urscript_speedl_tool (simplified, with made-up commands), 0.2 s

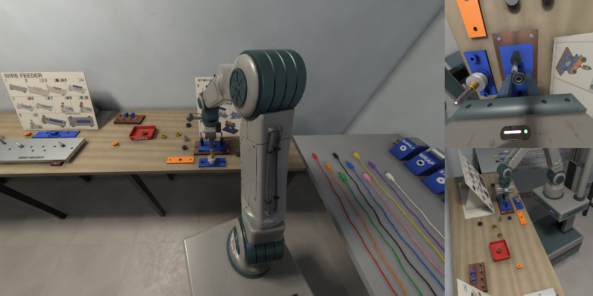R -51 514 515, 0 100 0, -3 0 100, 28. Camera 556, 0 73 68, 100 0 0

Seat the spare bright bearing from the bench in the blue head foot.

speedl(in_tool([-0.002, 0.000, -0.002, 0.00, 0.00, 0.00]), a=5)
rq_move(158)
